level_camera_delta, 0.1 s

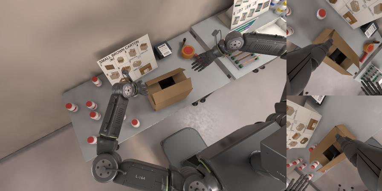R 217 658 400, -91 21 -36, 13 96 25, 24, tips 47 87 63, 23 120 81, 4 127 89, -15 122 82, -33 103 72. L -5 658 297, 88 21 43, 26 -96 -7, 24, tips 46 -87 63, 22 -119 83, 4 -129 86, -15 -122 82, -34 -103 71. Base. Camera 1061, -7 95 32, 100 8 0

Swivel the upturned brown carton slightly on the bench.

R524559509501500497501t499500500i500500500m500503496 L475559491499499503501t500500500i500498497m500500500r500500500l500500500 B500500500
